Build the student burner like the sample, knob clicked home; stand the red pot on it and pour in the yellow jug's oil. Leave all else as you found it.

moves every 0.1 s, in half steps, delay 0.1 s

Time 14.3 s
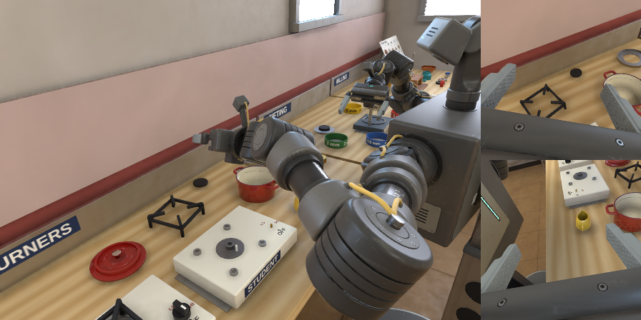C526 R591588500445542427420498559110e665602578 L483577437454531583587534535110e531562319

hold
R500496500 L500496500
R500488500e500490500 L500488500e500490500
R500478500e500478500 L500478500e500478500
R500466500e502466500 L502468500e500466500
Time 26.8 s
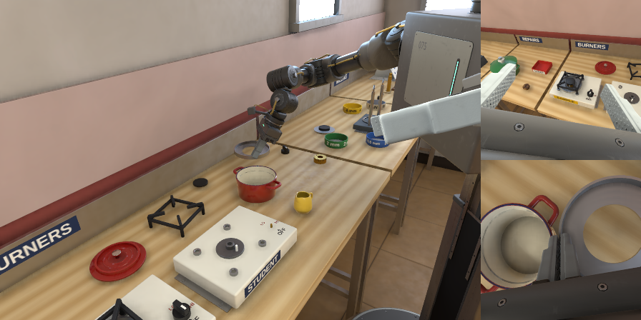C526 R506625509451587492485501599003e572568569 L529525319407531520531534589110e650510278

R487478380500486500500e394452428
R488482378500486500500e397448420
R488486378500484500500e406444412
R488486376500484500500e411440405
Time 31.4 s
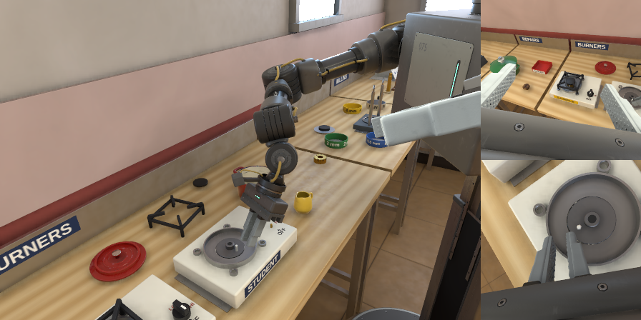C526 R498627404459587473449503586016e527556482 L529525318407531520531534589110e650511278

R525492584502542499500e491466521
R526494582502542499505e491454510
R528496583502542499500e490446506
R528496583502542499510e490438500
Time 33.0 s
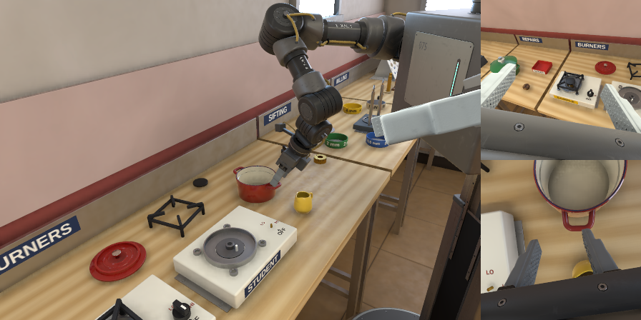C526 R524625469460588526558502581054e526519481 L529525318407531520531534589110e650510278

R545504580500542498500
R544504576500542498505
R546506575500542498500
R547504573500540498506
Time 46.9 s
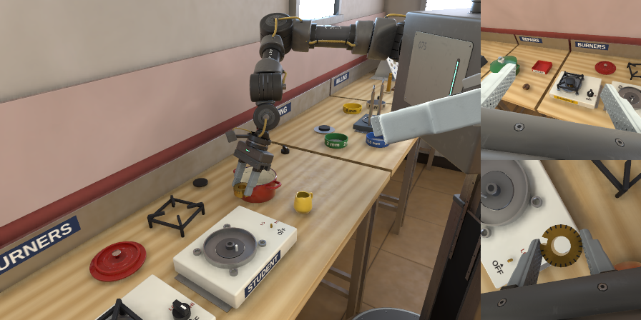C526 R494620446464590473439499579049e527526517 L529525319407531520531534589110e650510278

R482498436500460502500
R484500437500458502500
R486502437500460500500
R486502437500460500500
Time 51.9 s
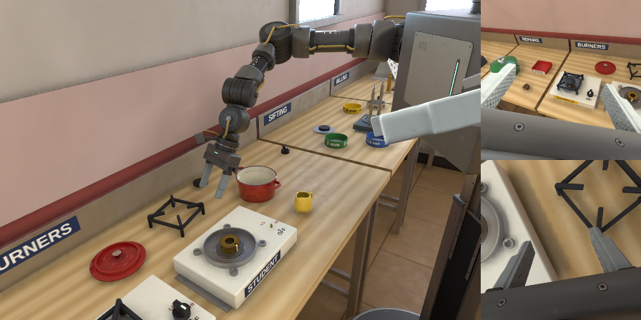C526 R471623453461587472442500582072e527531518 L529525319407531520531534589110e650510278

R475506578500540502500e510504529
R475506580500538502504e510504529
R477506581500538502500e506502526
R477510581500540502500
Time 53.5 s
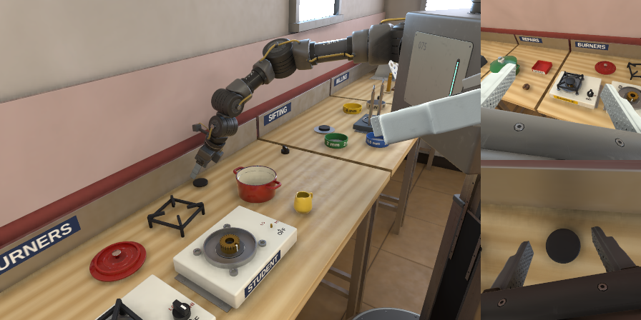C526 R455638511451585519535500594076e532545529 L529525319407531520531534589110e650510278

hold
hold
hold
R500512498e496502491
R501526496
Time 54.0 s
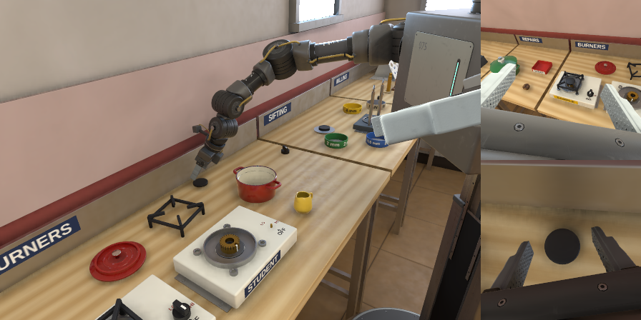C526 R455639511451585519535500594076e532546529 L529525319407531520531534589110e650510278

R501538494
R501540496
R500534500
R500522500
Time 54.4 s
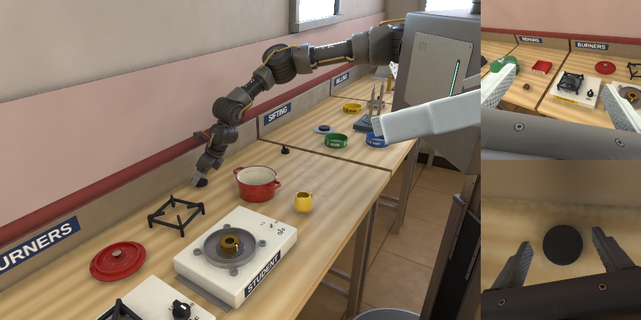C526 R455645510451585519535500594076e531550526 L529525319407531520531534589110e650510278

hold
hold
hold
R500500500500500500460
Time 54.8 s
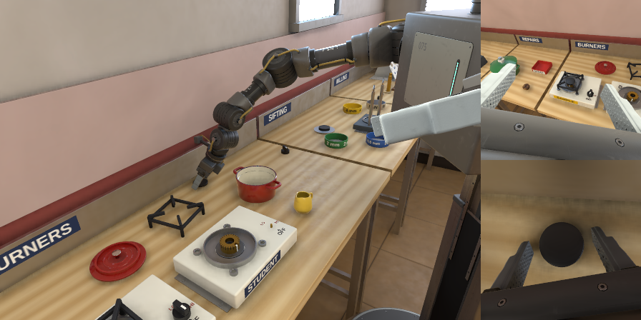C526 R455648510451585519535500594076e531552525 L529525319407531520531534589110e650510278

R500500500500500500460
R500500500500500500460
R500500502
R500500502500500500460
R500500500500500500490
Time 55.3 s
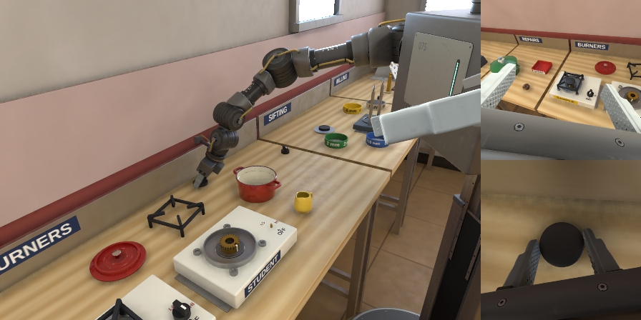C526 R455648510451585519535500594055e531552525 L529525319407531520531534589110e650510278

R500500500500500500490
R500500500500500500490
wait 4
R500480498
R502458490500498500500
R508434467500490500500
R519428437500480500500
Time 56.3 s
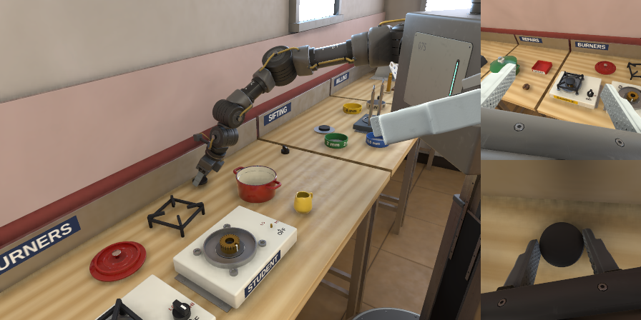C526 R455645509451585519535500594055e531550526 L529525319407531520531534589110e650510278

R526432414500474500500
R530442400500472500500
R531456392500470500500e489464475
R530462388500470500500e487470466
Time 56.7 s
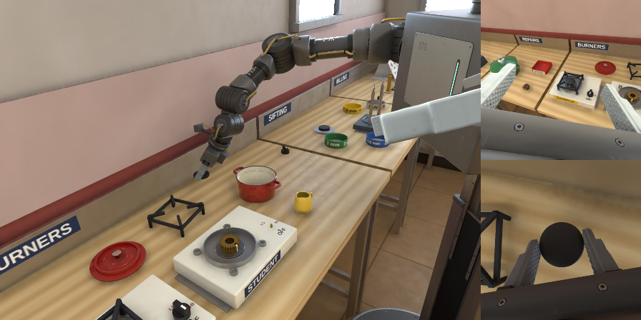C526 R460631494448585510519500598055e530540527 L529525319407531520531534589110e650510278

R533470387500468498500e487476460
R533472387500470498500e485482458
R536476383498470500500e486484454
R536480383498470500500e486484447
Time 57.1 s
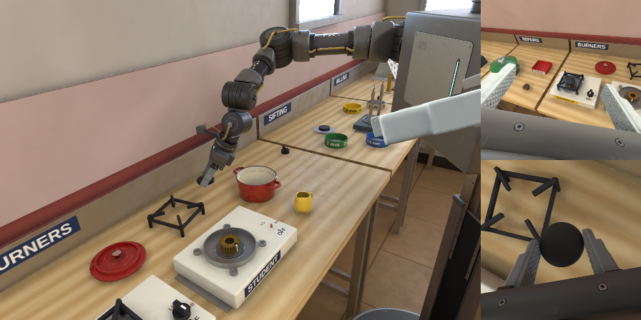C526 R466625471447585500498499600055e528535520 L529525319407531520531534589110e650510278

R535486387500470500500
R533484387500470500500
R537490385500468500500
R538492384500468500500
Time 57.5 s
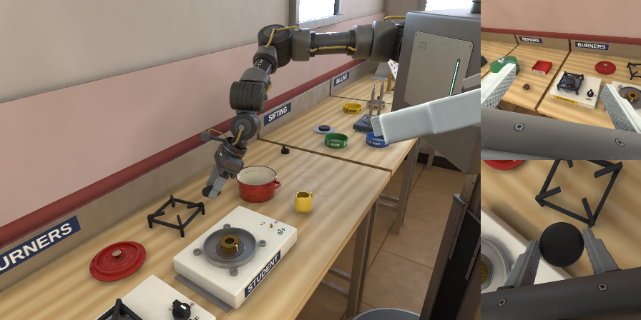C526 R473622448449585488477499597055e525533508 L529525319407531520531534589110e650510278

R537496385500470500500
R538500384498470500500e497500427
R535508387498472500500
R533516395500474500500
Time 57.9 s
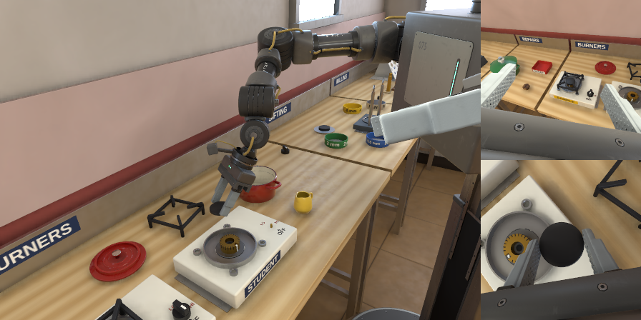C526 R481621425453585478457500590055e524533495 L529525319407531520531534589110e650510278

R526526426500484500500
R514530460500492502500
R505522487
hold
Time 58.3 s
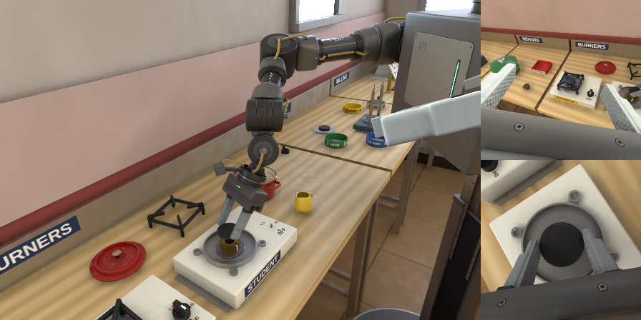C526 R486626408456585472446499584055e525537483 L529525318407531520531534589110e650510278

hold
hold
hold
R500506500
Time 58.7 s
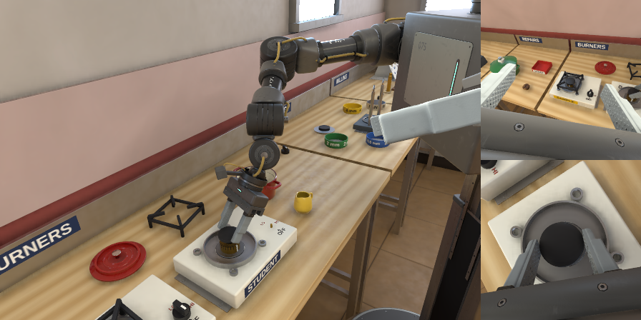C526 R486627408455585472445499584055e525538482 L529525319407531520531534589110e650510278

R500512500
R500514500
R500514500
R502514500
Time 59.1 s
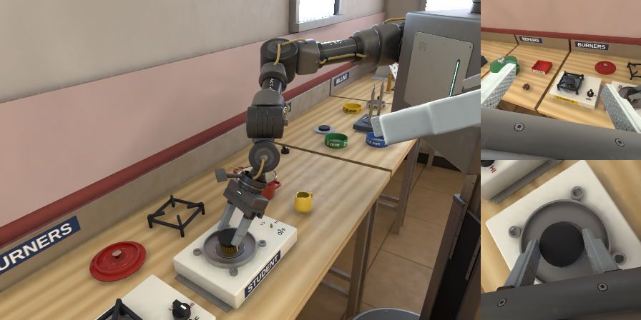C526 R486629408455585472446499584055e525540482 L529525319407531520531534589110e650510278

R501512502
hold
hold
hold
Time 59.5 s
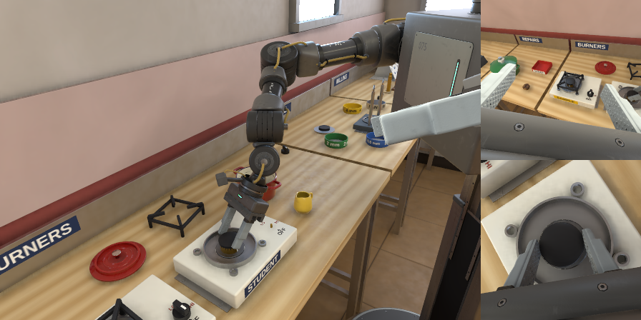C526 R486631408455585472446499584055e525541482 L529525319407531520531534589110e650510278

R500500500500500498513
hold
R500500500500500500500
hold
hold
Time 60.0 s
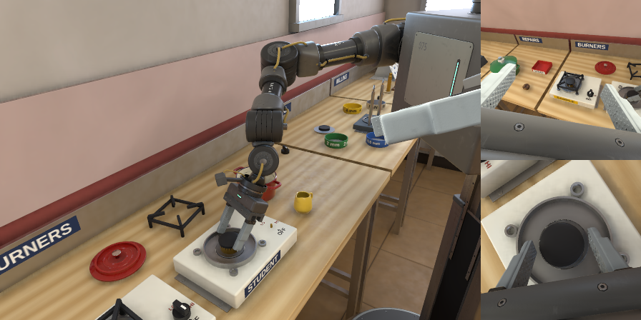C526 R486631408456585472446500584068e525541482 L529525319407531520531534589110e650510278

hold
R500482500
R497464505500498500500
R479454528500490500500
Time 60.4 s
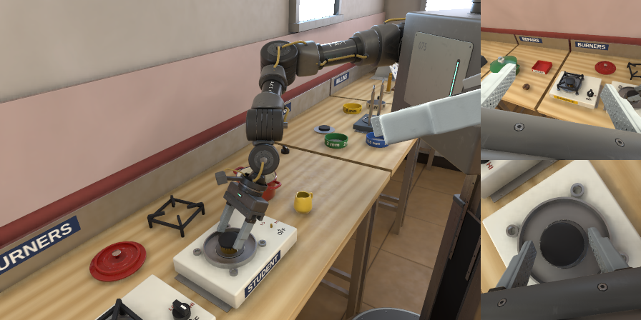C526 R486629408456585471445500584068e525541482 L529525319407531520531534589110e650510278

R463460553500482500484
R447472576498474500500
R441488585498470500468
R436498588498468501500
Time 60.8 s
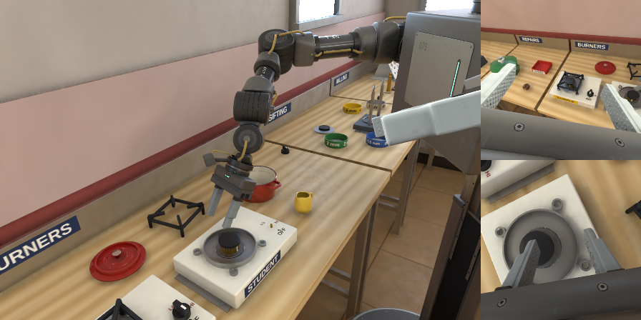C526 R478622419460585466435500576051e524535493 L529525319407531520531534589110e650510278

R439506586500466502483
R439512586500466500500
R441516585500468500500
R442526583498468500500
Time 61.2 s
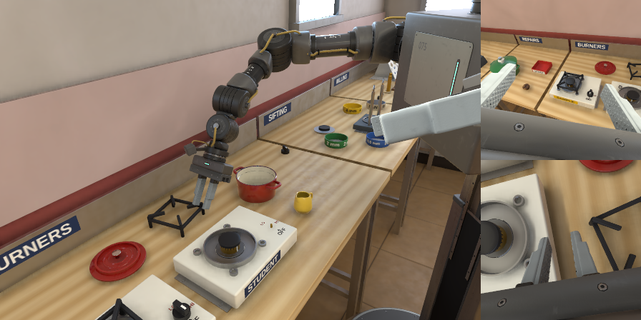C526 R466624436469585457419500559027e525535507 L529525319407531520531534589110e650510278

R447534576498470501500
R465540551500480502500
R482536525500490500500
R494524507
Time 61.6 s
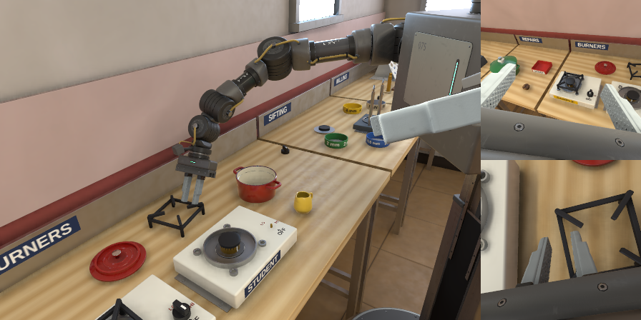C526 R456631449476584451410500543027e525541508 L529525319407531520531534589110e650510278

R500510502500500500500
hold
hold
hold
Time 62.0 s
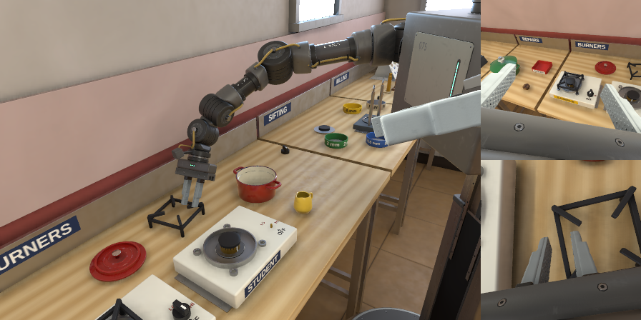C526 R456633450477584451410500543027e526544506 L529525319407531520531534589110e650510278

R503514497
R506532493
R505546495
R500548498
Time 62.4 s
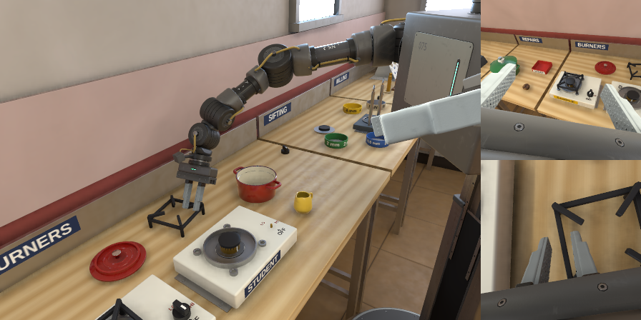C526 R457637449477584451410500543027e526547506 L529525319407531520531534589110e650510278

R500540500
R500528500
R500512500
hold
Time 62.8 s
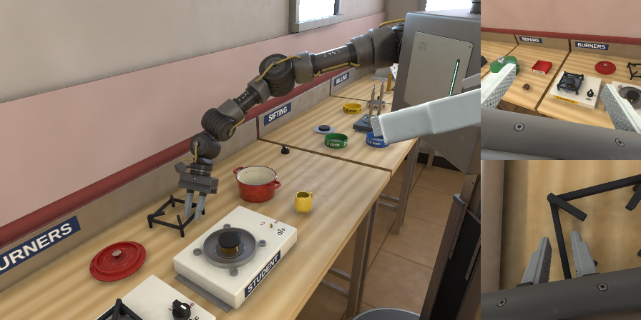C526 R457644449477584451410500543027e526553502 L529525319407531520531534589110e650510278

hold
R500500502500500500474
hold
hold
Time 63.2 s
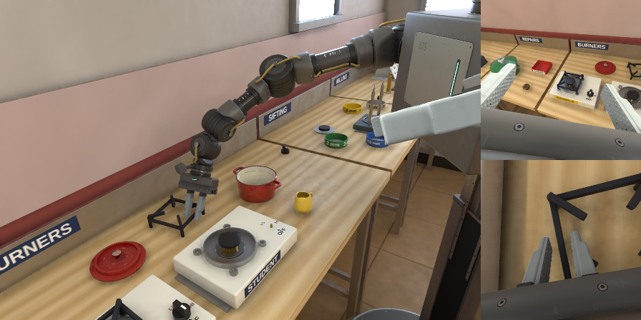C526 R457644449477584451410500543018e527554502 L529525319407531520531534589110e650510278

hold
hold
hold
R500500500500500500500
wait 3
R502480499
R506458493
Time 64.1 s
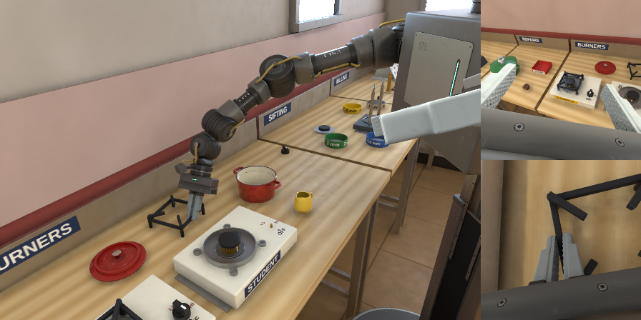C526 R457644449477584451410500543008e527554502 L529525319407531520531534589110e650510278

R519430474500504502500
R538418453501508502500
R554418435501508502500
R563432424501508502500
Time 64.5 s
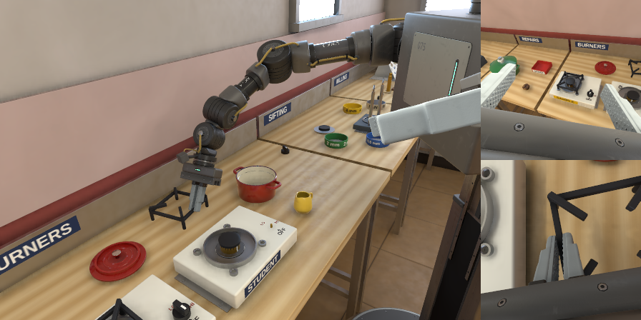C526 R462631443475584453412500547008e525544507 L529525319407531520531534589110e650510278

R567448415500508502500
R570458414500510502500
R572468414501510502500
R572472412501508502500
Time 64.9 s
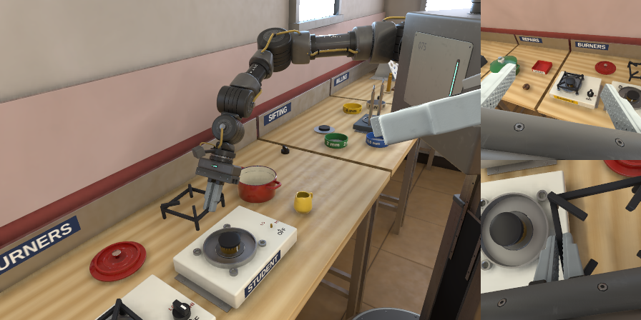C526 R475622426471584455415499553008e525535506 L529525319407531520531534589110e650510278

R575482409501508502500
R572492410500508502500
R570508412500510502500
R566524421501508502500
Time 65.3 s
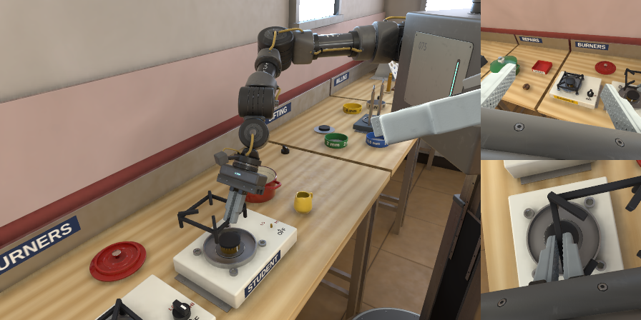C526 R490619409468584457419498558008e524533495 L529525319407531520531534589110e650510278

R546536445
R522538474501502502500
R507526496
R501510502
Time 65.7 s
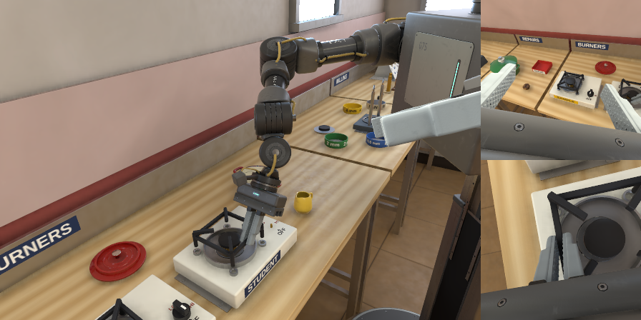C526 R498626399466585459421497561008e525538483 L529525318407531520531534589110e650510278

hold
hold
hold
hold
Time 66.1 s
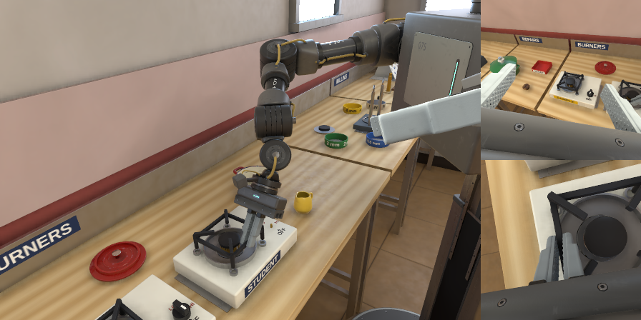C526 R498627399466584459421498561008e525540483 L529525319407531520531534589110e650510278

R500504502501500502500
R500510502503498505500
R501514502
R502512500
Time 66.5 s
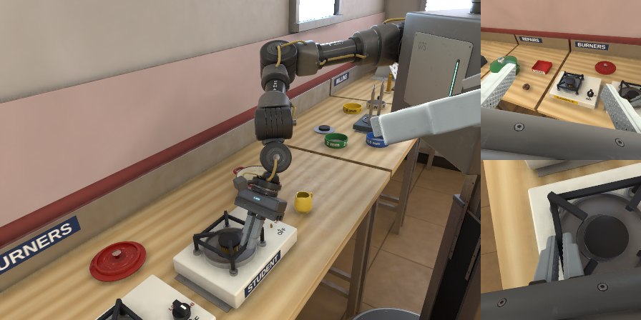C526 R498629399465584459420496560008e525541483 L529525319407531520531534589110e650510278

R502510500
R500510500
hold
hold
